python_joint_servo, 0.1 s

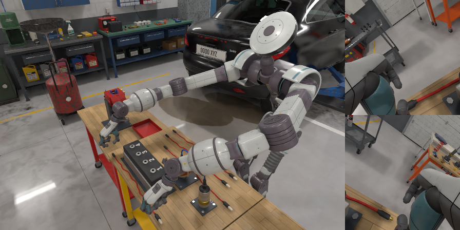R joints 94 31 -65 44 66 -50 3, 1020 -353 79, -1 0 -100, 99 13 -1, 16, tips 24 33 133, 26 84 135, 8 54 93. L joints 119 31 -124 73 65 -42 70, 942 222 67, -1 1 -100, -99 -14 0, 15, tips 24 -33 134, 25 -83 135, 9 -54 93. Torso joints 469. Base. Camera 1139 884 1009, -36 -77 -52, -90 44 -4
right.servo_j([1.638, 0.542, -1.137, 0.769, 1.152, -0.879, 0.056])
right.gripper.move(0.016)
right.move_thumb(0.024, 0.033, 0.133)
right.move_index(0.026, 0.084, 0.135)
right.move_middle(0.008, 0.054, 0.093)
left.servo_j([2.081, 0.542, -2.161, 1.272, 1.128, -0.727, 1.225])
left.gripper.move(0.015)
left.move_thumb(0.024, -0.033, 0.134)
left.move_index(0.025, -0.083, 0.135)
left.move_middle(0.009, -0.054, 0.093)
torso.move(0.469)
base.move(0.000, 0.000, 0.000)

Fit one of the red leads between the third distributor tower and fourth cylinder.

right.servo_j([1.633, 0.539, -1.145, 0.763, 1.150, -0.859, 0.058])
right.move_thumb(0.024, 0.032, 0.134)
right.move_index(0.026, 0.083, 0.135)
left.servo_j([2.080, 0.542, -2.164, 1.276, 1.111, -0.721, 1.241])
left.gripper.move(0.016)
left.move_index(0.026, -0.084, 0.136)
torso.move(0.468)
